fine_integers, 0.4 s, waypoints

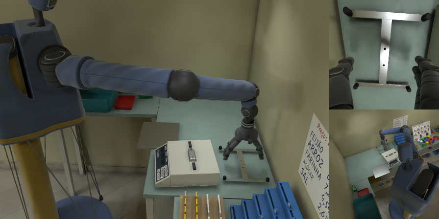R 835 -613 71, 1 0 -100, -86 51 -1, 152, tips 0 -90 177, 15 90 178, -15 89 179. Base. Camera -79 -1553 1048, 39 78 -49, 89 -45 -1
83493,-61283,7065,-15477,27300,-77,15230,0,-9040,17688,1517,9016,17831,-1517,8947,17862,0,0,0

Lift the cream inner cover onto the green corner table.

80978,-61046,9818,-15600,27238,-52,13744,0,-7917,17644,1517,7845,17823,-1517,7861,17758,-12,-3,-6
